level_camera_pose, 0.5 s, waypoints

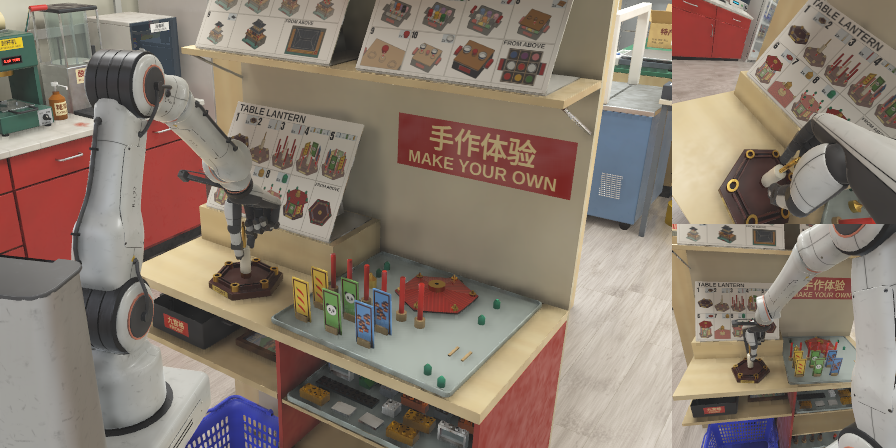R -220 726 1561, -5 100 0, 32 1 95, 23, tips 21 36 177, 21 98 178, 9 62 105, -14 57 94, -30 55 85. Base. Camera 831, 0 39 92, 100 0 0
R445681640495600500532501595023t500500500i500500500m500500500r500500500l500500500 B500500500

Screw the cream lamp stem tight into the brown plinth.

R445681641494600498472500596023t499500500i500499500
